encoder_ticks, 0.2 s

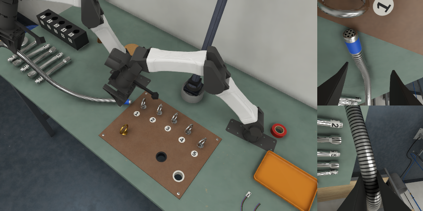R joints -51 20 57 76 86 22, 338 -605 1051, 33 -32 -89, 91 34 22, 19. L joints 73 45 55 51 92 -9, 224 -211 889, 16 -45 -88, 98 17 10, 62. Camera 663 200 1695, -50 -28 -82, -52 86 2
1464,2280,2695,2908,3031,2294,19,2884,2563,2677,2630,3091,1951,62

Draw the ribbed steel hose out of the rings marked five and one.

1464,2280,2695,2908,3031,2294,9,2884,2563,2677,2630,3091,1951,62
